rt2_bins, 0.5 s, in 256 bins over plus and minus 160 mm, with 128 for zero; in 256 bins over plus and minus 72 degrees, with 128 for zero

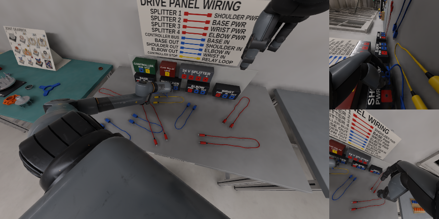R 437 26 444, 0 0 -100, 100 0 0, 16, tips 17 24 124, 26 69 125, 6 44 75, -13 40 67. L 594 348 52, 73 19 -65, -45 86 -26, 1, tips 14 -34 123, 25 -59 124, 6 -45 63, -14 -43 56. Base. Head 35 54. Camera 111 43 584, 49 34 -80, 58 -82 0

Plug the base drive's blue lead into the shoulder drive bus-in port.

0 128 128 128 128 128 128 212 128 128 128 128 128 128 128 128 128 128 128 128 127 128 128 128 128 128 255 127 133 130 128 124 130 128 128 128 128 128 128 128 128 128 128 128
